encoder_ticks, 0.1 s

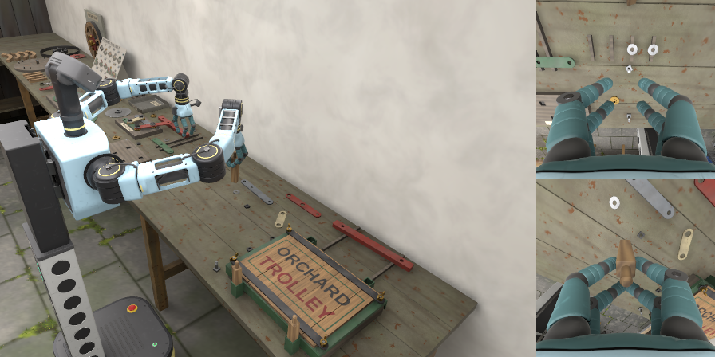R joints 98 29 -85 76 -86 100 -76, 546 -144 1032, 0 0 -100, 56 -83 0, 16, tips 18 -16 131, 19 16 131, -19 5 127, -19 -6 127. L joints 99 43 -90 81 -85 97 -50, 546 238 1017, 0 0 -100, 3 -100 0, 33, tips 19 24 131, 19 -25 131, -19 -24 131, -19 24 131. Torso joints 676. Base. Camera -202 -1252 1797, 54 65 -53, 78 -62 3
3158,2380,1081,2917,1072,3184,1182,16,18,-16,131,19,16,131,-19,5,127,-19,-6,127,3171,2538,1029,2967,1080,3153,1475,33,19,24,131,19,-25,131,-19,-24,131,-19,24,131,676,0,0,2048

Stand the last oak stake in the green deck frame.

3159,2378,1081,2917,1072,3184,1183,1,18,0,125,19,-9,119,-19,-6,121,-19,5,121,3170,2540,1029,2967,1081,3152,1474,33,19,25,131,19,-24,132,-19,-25,131,-19,25,131,676,0,-32,2047
